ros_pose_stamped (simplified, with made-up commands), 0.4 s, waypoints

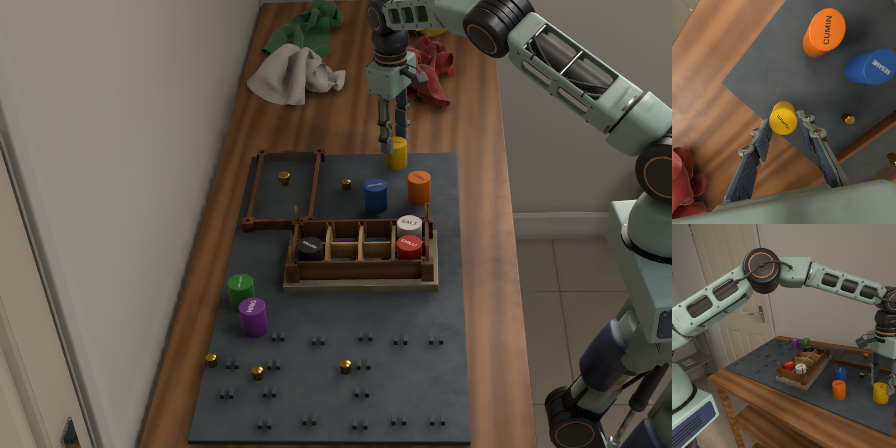R 437 -511 77, 0 0 -100, 59 81 -1, 44. Base. Camera 548 1333 1261, 1 -80 -60, -100 4 -7
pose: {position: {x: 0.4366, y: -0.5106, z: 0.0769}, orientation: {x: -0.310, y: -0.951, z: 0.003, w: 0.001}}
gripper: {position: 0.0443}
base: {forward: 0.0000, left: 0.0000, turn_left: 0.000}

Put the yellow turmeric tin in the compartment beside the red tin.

pose: {position: {x: 0.4377, y: -0.5022, z: 0.0999}, orientation: {x: -0.313, y: -0.950, z: 0.000, w: 0.001}}
gripper: {position: 0.0351}
base: {forward: 0.0005, left: 0.0003, turn_left: 0.000}
